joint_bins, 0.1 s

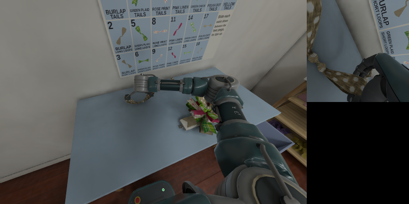R joints 79 38 -90 100 34 -86 49, 617 -156 925, 6 -50 -86, 99 14 0, 36, tips 15 20 124, 23 71 125, 7 71 125, -10 40 59, -21 40 54. Torso joints 687. Base. Head -17 49. Camera 129 -26 1405, 63 -19 -75, -30 -96 0

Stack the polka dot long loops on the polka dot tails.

134 135 128 135 133 126 126 57 128 128 128 128 128 128 128 128 128 128 128 128 128 128 128 129 128 128 128 128 128
